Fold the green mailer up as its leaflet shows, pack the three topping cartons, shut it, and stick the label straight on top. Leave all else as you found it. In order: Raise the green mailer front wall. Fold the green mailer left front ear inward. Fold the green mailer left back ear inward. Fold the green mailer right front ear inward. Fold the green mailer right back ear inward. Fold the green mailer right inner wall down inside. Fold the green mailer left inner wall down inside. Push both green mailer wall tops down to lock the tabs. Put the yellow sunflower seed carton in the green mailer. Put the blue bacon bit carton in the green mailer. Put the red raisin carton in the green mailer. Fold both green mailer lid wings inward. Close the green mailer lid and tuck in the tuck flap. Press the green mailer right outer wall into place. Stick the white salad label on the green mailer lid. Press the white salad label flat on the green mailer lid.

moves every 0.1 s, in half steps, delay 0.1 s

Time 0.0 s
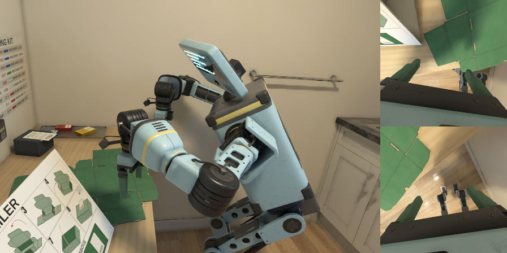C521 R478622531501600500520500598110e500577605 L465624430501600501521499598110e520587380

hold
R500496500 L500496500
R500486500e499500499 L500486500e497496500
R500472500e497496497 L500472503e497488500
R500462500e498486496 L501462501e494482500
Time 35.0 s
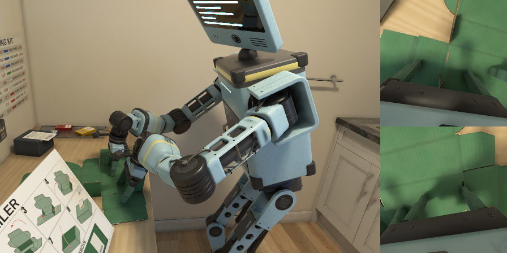C521 R431648493484598493465501594072e495609549 L449648454457589485467500594106e508591395

R507472576501504501460 L501536499
R510484594499502504460 L501534499
R513498605499500504466
R512500604497500506500
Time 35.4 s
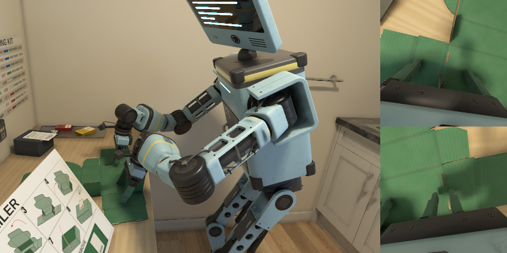C521 R434644511482598494467500595013e499615565 L449648454457589485467500594106e508591395

R516502603497500506500
R525504598497500506500 L503536500
R551506578497500506500
R576506549499500504500
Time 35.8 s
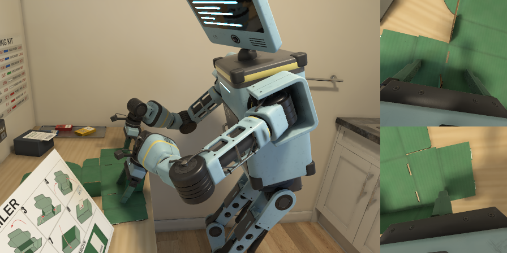C521 R440644533477597492467500595000e510621583 L449648454457589485467500594106e508591395

R577506513501500499500 L501538499
R561506477504500493500
R532508449505500486500
R502506435506500481500e455484452
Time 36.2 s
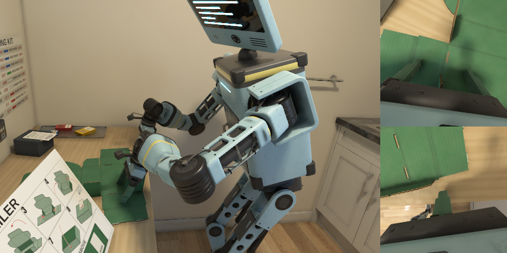C521 R455644533478597493467499594000e516625583 L449648454457589485467500594106e508591395

R464504457505500486500e439468469
R437504484502500491500e444466479
R432504480502500491500
R440502460502500491500
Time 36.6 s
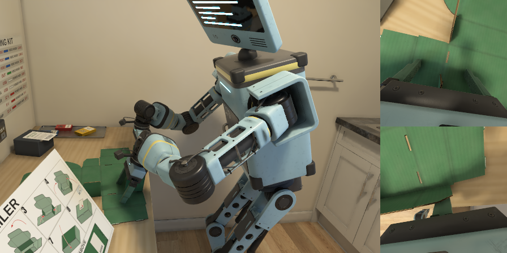C521 R449645526487599496467500594000e506620578 L449648454457589485467500594106e508591395

R458504441501500490500
R479504430499500489500
R504502429494500489500
R528502436487500488500
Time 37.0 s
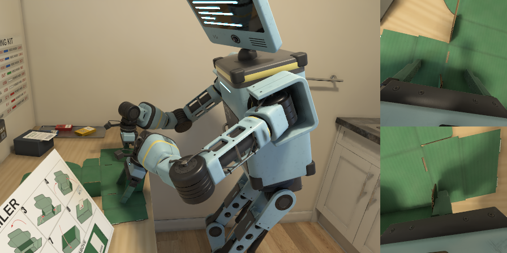C521 R440645512496600496467503594000e497613562 L449648454457589485467500594106e508591395

R548502452484500491500
R552502469487500494500e523522507
R508500485504500501500e489490506
R456496498519500506500e461460487
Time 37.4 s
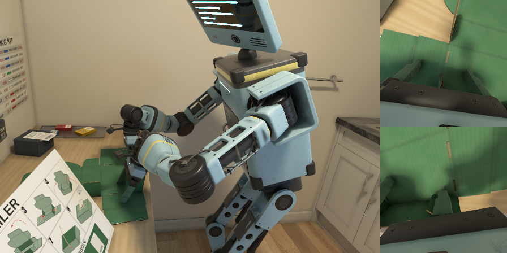C521 R450645503501599487467513594000e499615561 L449648454457589485467500594106e508591395

R427494513520500505500
R421496523514500499500
R418498532507500495500
R416498537
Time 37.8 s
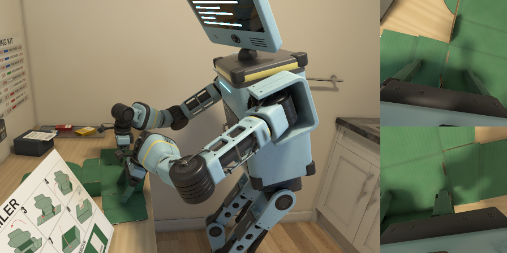C521 R435643506500600500467500594000e489603557 L449648454457589485467500594106e508591395

R413500538497500506500
R413500535495500517500
R413502535493500523500
R417506533491500525500
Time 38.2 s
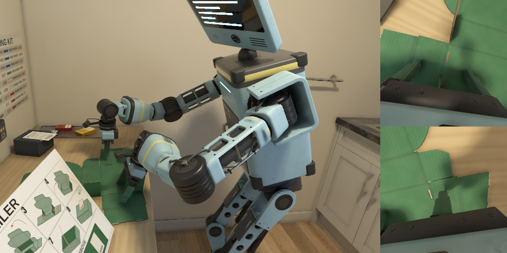C521 R416643515493600498467500594000e484595557 L449648454457589485467500594106e508591395

R428522530493500520500
R446534521495500514500
R469524510498500509500
R487510502
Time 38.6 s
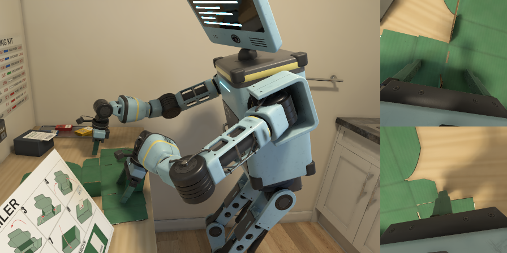C521 R403647520480598493467500594000e483593558 L449648454457589485467500594106e508591395

hold
hold
hold
hold
R496506499
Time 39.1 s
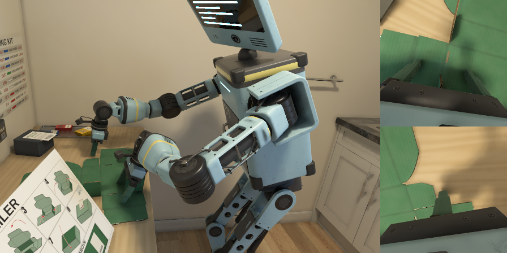C521 R402648521479598493467500594000e483593558 L449648454457589485467500594106e508591395

R494506497
hold
R496504499
hold
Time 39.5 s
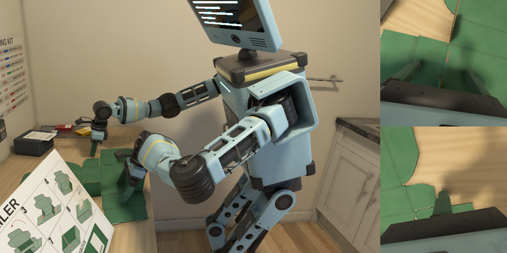C521 R402648520479598493467500595000e482593557 L449648454457589485467500594106e508591395

hold
R497504500
R497508500
R497512500
R499512499
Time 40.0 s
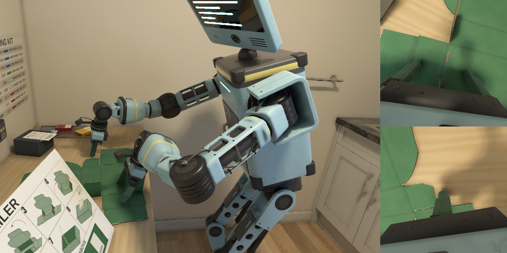C521 R402649520479598493467500595000e483593557 L449648454457589485467500594106e508591395

R499512499
R497502500
hold
hold
hold
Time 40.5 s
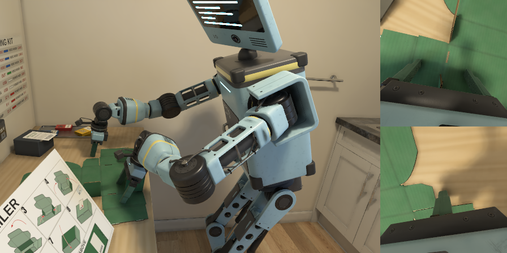C521 R402649521479598493467500594000e483593557 L449648454457589485467500594106e508591395

hold
R497504497
R497504495
R499504489499500501500
R501504484
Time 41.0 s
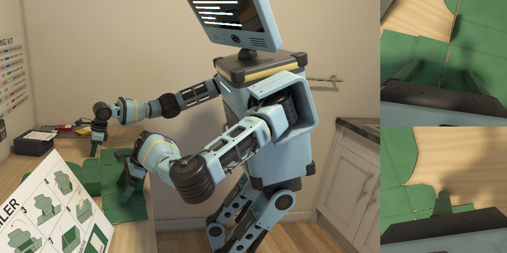C521 R402649519479597493467500594000e483593557 L449648454457589485467500594106e508591395

R501504484499500501500
R499504483499500501500
R499506483
R499502483499500501500
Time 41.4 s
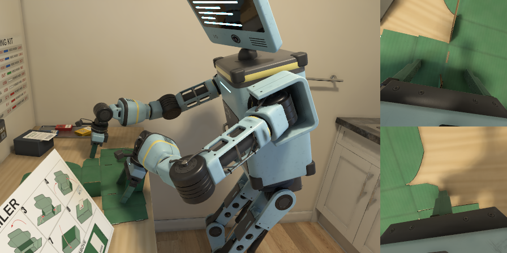C521 R403649517477597493468499595000e483594556 L449648454457589485467500594106e508591395

R499496483
R499488483
R501482484
R501482484
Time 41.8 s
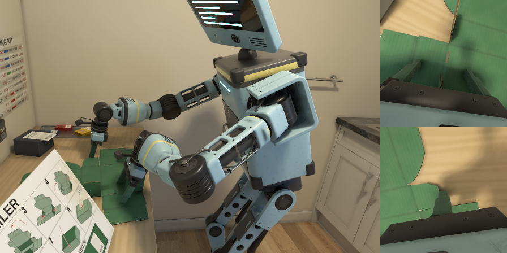C521 R403647516476597493468499595000e483594556 L449648454457589484466500594106e508591395

R502482483
R502480480
R503480479
R503484479
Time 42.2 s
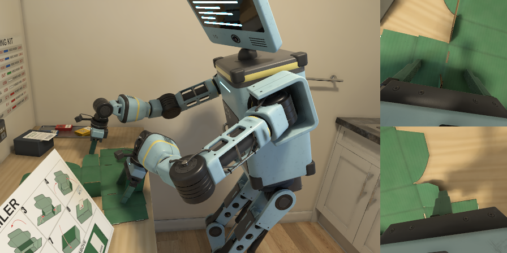C521 R403642515476597493468499595000e483593556 L449648454457589484466500594106e508591395

hold
hold
hold
R503500481490498496500
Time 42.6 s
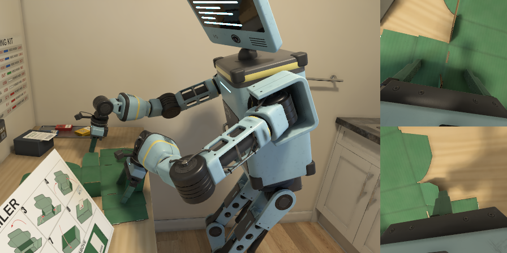C521 R403640514476597493468499595000e483592556 L449648454457589484466500594106e508591395

R504492474483496492500
R505494470474494490500
R507498466468492488500
R513504453470492489500
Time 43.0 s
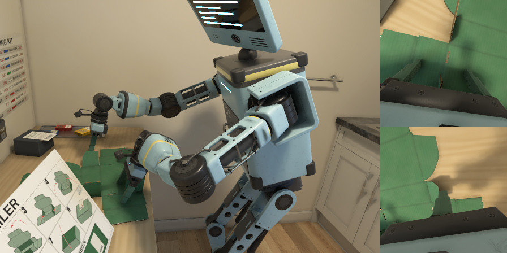C521 R405637510483595476465517592000e482592557 L450648454457589484466500594106e508591395

R515504441477494493500
R516506440496498499500
R517514442514504505500 L501536499
R513528450519504506500
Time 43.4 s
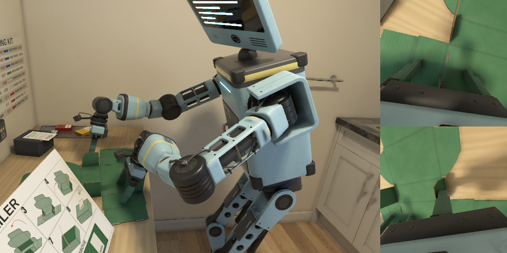C521 R409638497484595472464521591000e484593550 L450648454457589484466500594106e508591395

R511538461517504505500
R507544471513504504500
R506536478509502502500
R508488488506502503500
